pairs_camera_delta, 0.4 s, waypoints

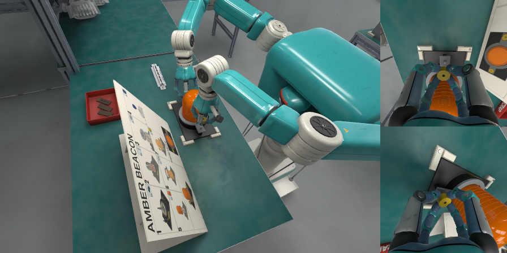R -13 -131 823, 6 83 55, -1 55 -84, 21, tips 0 -17 123, 17 0 122, 0 18 123, -16 0 122. L 47 -26 706, -6 59 80, -41 72 -56, 19, tips 0 16 122, 17 0 122, 0 -16 123, -16 0 123. Camera 1398, 7 -59 -81

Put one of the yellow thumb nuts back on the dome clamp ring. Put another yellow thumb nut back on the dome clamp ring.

R: position x=+0 y=+1 z=+0 rotation rx=-1.0 ry=-0.8 rz=-0.9 grip=-3 thumb thumb_x=+0 thumb_y=-5 thumb_z=-1 index index_x=+2 index_y=+0 index_z=-2 middle middle_x=+0 middle_y=-3 middle_z=-5 ring ring_x=-4 ring_y=+0 ring_z=+0 | L: position x=+0 y=+0 z=+0 grip=-15 thumb thumb_x=+0 thumb_y=-7 thumb_z=-3 index index_x=-6 index_y=+2 index_z=-2 middle middle_x=+1 middle_y=+9 middle_z=-4 ring ring_x=+7 ring_y=+2 ring_z=-2
